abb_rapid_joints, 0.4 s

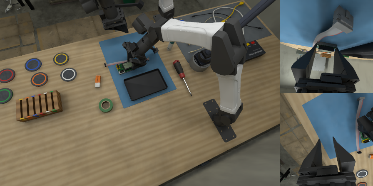R joints 2 17 95 80 85 13, 314 -268 894, -21 8 -97, 21 98 4, 37. L joints 64 39 80 39 129 58, 344 -110 817, 69 1 -73, -3 100 0, 54. Camera 498 249 1438, -20 -30 -93, -92 38 8
T_ROB_R: MoveAbsJ [1.6,16.9,94.8,80.2,85.0,12.9], vmax, fine, tool0;
T_ROB_R: g_MoveTo 37.0;
T_ROB_L: MoveAbsJ [64.1,39.3,80.3,38.9,128.6,58.1], vmax, fine, tool0;
T_ROB_L: g_MoveTo 54.0;

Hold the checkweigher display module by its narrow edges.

T_ROB_R: MoveAbsJ [9.2,16.9,98.3,79.1,84.1,19.7], vmax, fine, tool0;
T_ROB_L: MoveAbsJ [64.1,28.4,91.5,36.5,125.5,51.4], vmax, fine, tool0;
T_ROB_L: g_MoveTo 49.6;
